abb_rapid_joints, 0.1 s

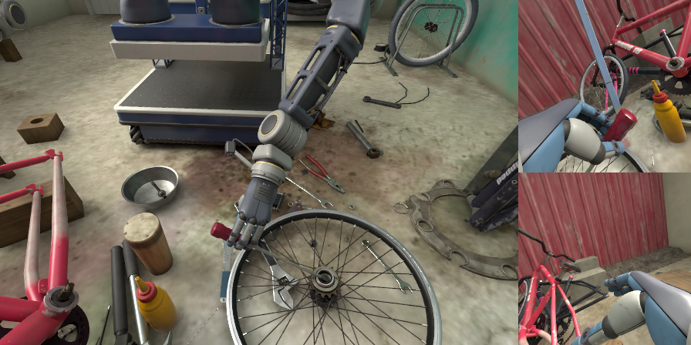R joints 59 51 -11 127 -71 -83 73, 535 -416 411, 68 61 -41, 71 -69 15, 81, tips 13 -10 103, 18 89 104, 3 90 105, -11 90 102. L joints 54 93 48 92 -31 -22 -24, 794 203 196, 32 -39 -86, -94 -7 -32, 18, tips 13 -19 105, 18 -50 106, 4 -49 105, -10 -47 103. Torso joints 37. Camera 1055 269 598, -74 -6 -67, -8 100 -1
T_ROB_R: MoveAbsJ [59.0,50.9,-10.6,127.0,-70.9,-83.3,73.3], vmax, fine, tool0;
T_ROB_R: g_MoveTo 80.6;
T_ROB_R: Set_thumb [12.5,-10.3,103.3];
T_ROB_R: Set_index [17.8,89.0,104.3];
T_ROB_R: Set_middle [3.3,89.6,105.3];
T_ROB_R: Set_ring [-10.6,89.9,102.2];
T_ROB_L: MoveAbsJ [54.3,92.9,48.3,92.4,-31.1,-22.4,-24.4], vmax, fine, tool0;
T_ROB_L: g_MoveTo 18.1;
T_ROB_L: Set_thumb [12.8,-18.9,104.9];
T_ROB_L: Set_index [18.4,-49.7,105.7];
T_ROB_L: Set_middle [4.1,-49.4,105.4];
T_ROB_L: Set_ring [-10.5,-46.9,103.0];
Set_torso [36.9];

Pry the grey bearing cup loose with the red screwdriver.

T_ROB_L: MoveAbsJ [52.0,92.0,46.1,92.7,-29.0,-24.9,-25.6], vmax, fine, tool0;
T_ROB_L: g_MoveTo 3.5;
T_ROB_L: Set_thumb [16.5,-56.2,88.9];
T_ROB_L: Set_index [15.9,-24.8,93.3];
T_ROB_L: Set_middle [4.2,-39.9,101.1];
T_ROB_L: Set_ring [-9.8,-41.5,100.8];
